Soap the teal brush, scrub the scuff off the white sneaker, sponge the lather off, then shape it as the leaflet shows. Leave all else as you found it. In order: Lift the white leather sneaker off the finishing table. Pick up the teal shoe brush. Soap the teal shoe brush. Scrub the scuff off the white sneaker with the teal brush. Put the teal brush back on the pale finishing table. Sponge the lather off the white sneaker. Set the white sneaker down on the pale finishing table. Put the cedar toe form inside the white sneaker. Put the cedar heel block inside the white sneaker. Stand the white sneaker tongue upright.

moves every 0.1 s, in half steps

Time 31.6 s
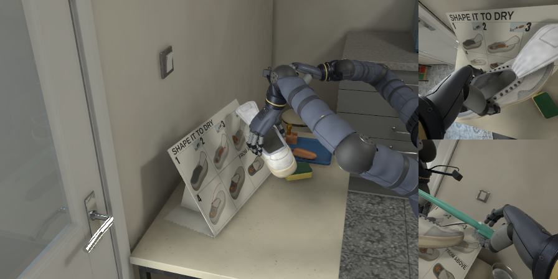C528 R556647607424562479436424508038t515520624i523573626m506573625r490543556l478541551e656663676 L538669557534592521590462522079t516498624i521401626m504407626r487407622l472405607e580639483

R535494393522504517500
R535494393522504514500
R534494391522504514500
R531496392522504514500e409438428
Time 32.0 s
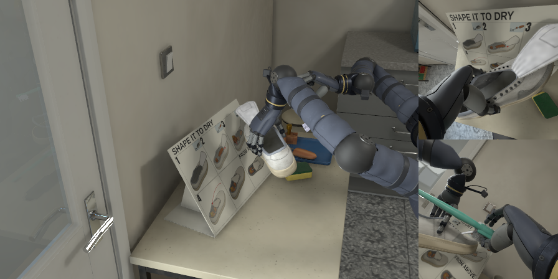C528 R563646584417555491445417496038t515520624i523573626m506573625r490543556l478541551e639653667 L538669557534592521590462522079t516498624i521401626m504407626r487407622l472405607e580639483

R530498390521504513500e412430412
R531496392519504511500e418430399
R529496397519504509500e429436393
R525498410517504507500e448444396
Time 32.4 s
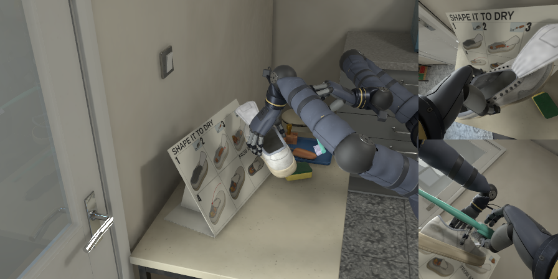C528 R568645564413549500452414486038t515520624i523573626m506573625r490543556l478541551e621639646 L538669557534592521590462522079t516498624i521401626m504407626r487407622l472405607e580639483

R520498435513502506500
R512498460507500504500
R506498484
R504500495
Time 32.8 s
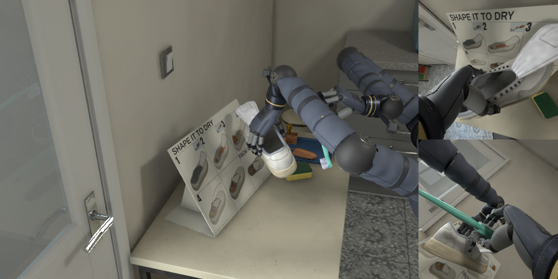C528 R571645551411545506455413479038t515520624i523573626m506573625r490543556l478541551e616633634 L538669557534592521590462522079t516498624i521401626m504407626r487407622l472405607e580639483

R501500498500500500500
hold
hold
R500506494
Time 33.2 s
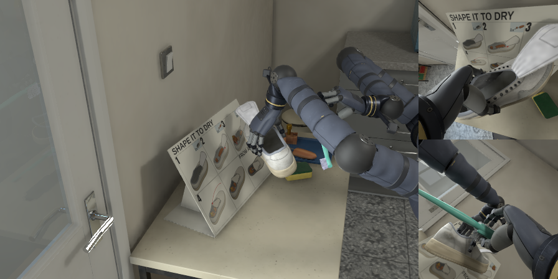C528 R571645551411545506454413479038t515520624i523573626m506573625r490543556l478541551e616633633 L538669557534592521590462522079t516498624i521401626m504407626r487407622l472405607e580639483

R498514485
R491526468 Lt500458493
R486536453e468504445
R482548444498502499500e463510430
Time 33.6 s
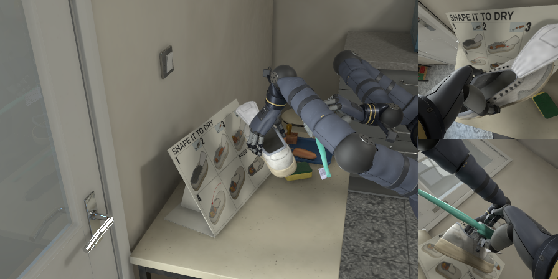C528 R569650545411545506454413480038t515520624i523573626m506573625r490543556l478541551e611634626 L538669557534592521590462522079t516498624i521401626m504407626r487407622l472405607e580639483

R480552440e461518426
R478548446e467522437
R476540460e477520456
R470532479498500499500e484520478
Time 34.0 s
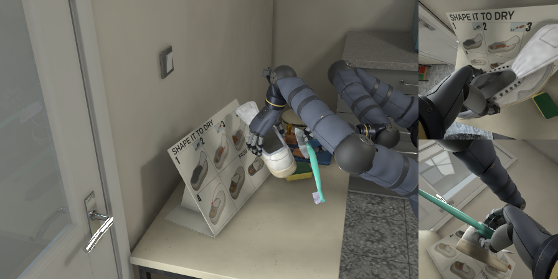C528 R564661534411546506454414480038t515520624i523573626m506573625r490543556l478541551e604638612 L538670557534592521590462522079t516498624i521401626m504407626r487407622l472405607e580639483

R467526492e488518495 L502496501
R472518499
R480510504
R490500518
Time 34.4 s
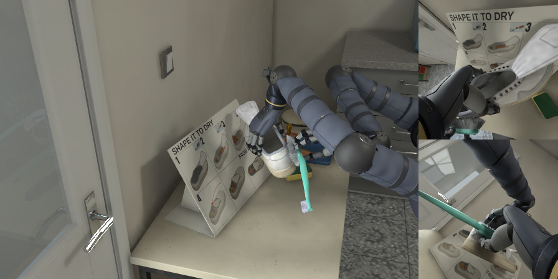C528 R558665533412547506453414481038t515520624i523573626m506573625r490543556l478541551e602641612 L538669557534592521590462522079t515498624i521401626m504407625r487406622l472405607e580639483

R495494533t502534489m500484495
R499494528 Lt501459494r501506501
R499498510
R498504485
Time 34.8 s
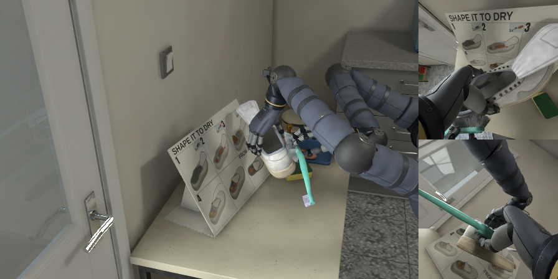C528 R558664537412547505453414481038t515520624i524572626m506573625r490543556l478541551e603642617 L538670557534592521590462521079t515497624i521400626m504406625r488406622l472404607e580639483

R499508465e491500465
R501510456e491498452
R503508460 Lt504459494r500506500l499501500
R503504476
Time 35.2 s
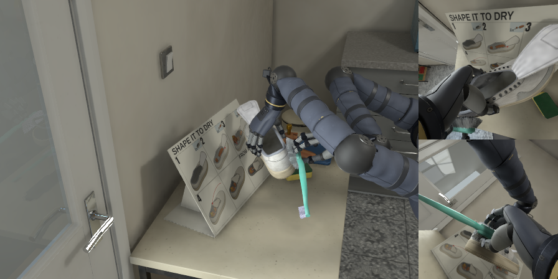C528 R557666529412547506453414481038t514520624i524572626m506573625r490543556l478541551e601642608 L538670557534592521590462521079t514497624i521400626m504406625r488406622l472404607e580639483

R501500496
R500496518 Ll501500500
R498492536
R499490544
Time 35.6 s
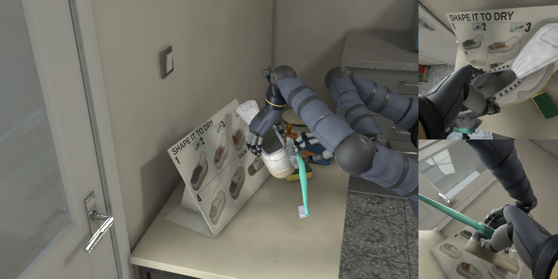C528 R558666531412547506453414481038t514520624i524572626m506573625r490543556l478541551e601642611 L538669557534592522590462521079t515497624i521400626m504406625r488406622l472405607e580639483

R500490543e514492544
R499494528t504534489
R498500509
R498506485
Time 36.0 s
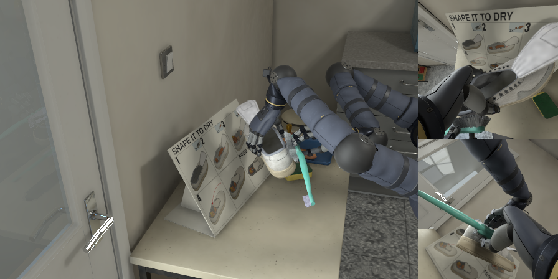C528 R558664537412547505453414481038t514520624i524572626m506573625r490543556l478541551e603641617 L538669557534592521590462521079t515497624i521400626m504406625r488406622l473405607e580639483

R498508466
R501510456 Lt505459494r499507501
R502508459e491502455
R501506474
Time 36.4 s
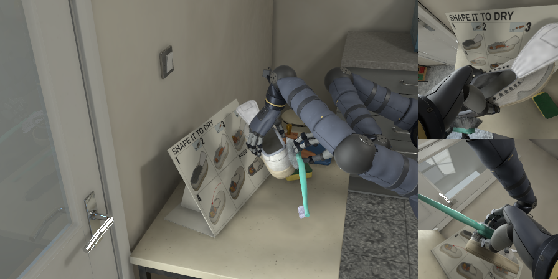C528 R558666530412547506453414481038t514520624i524572626m506573625r490543556l478541551e601642608 L538670557534592521590462521079t515497624i521400626m504406625r487406622l473405607e580639483

R501500496 Lr500505500
R500496518t505535489
R500492537
R499490544
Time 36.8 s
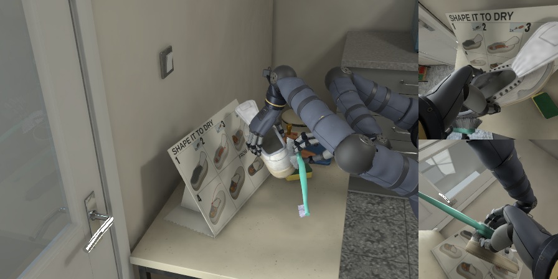C528 R558666532412547506453414481038t516520624i524572626m506573625r490543556l478541551e601642611 L538669557534592522590462521079t517497625i521400626m504406625r487406622l473405607e580639483

R497490543e514492544
R498494527
R498500509
R498506487 Lt501460494i500512503m500516500r500506500
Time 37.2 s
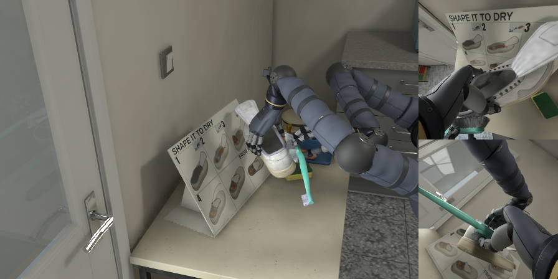C528 R558664537412547505453414481038t516520624i524572626m506572625r490543556l478541551e603641616 L538669557534592521590462521079t517497625i521399626m505406625r487406622l473405607e580639483

R498508469
R500510457
R502508459
R501506474
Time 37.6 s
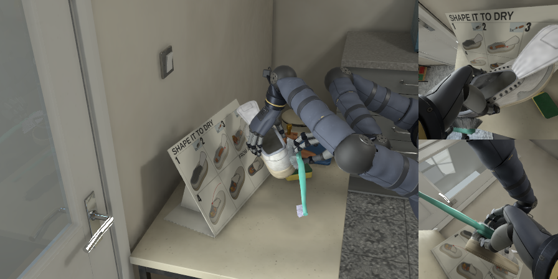C528 R558666529412547506453414481038t516520624i524572626m506572625r490543556l478541551e600643608 L538669557534592521590462521081t515498625i522397625m504406626r487406622l473405607e580639483

R500502494
R500496518e507492519
R500492537e512488537
R499490544t502535489
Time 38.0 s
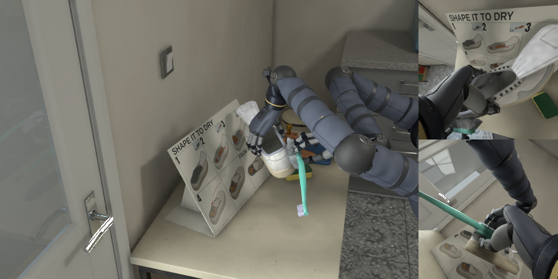C528 R558666532412547506453414481038t516520624i524572626m506572625r490543556l478541551e601642611 L538669557534592522590462521081t515498625i522397625m504406626r487406621l473405607e580639483

R497490543
R496494529
R498500509
R499504486 Lt504459494i498514503m501515499
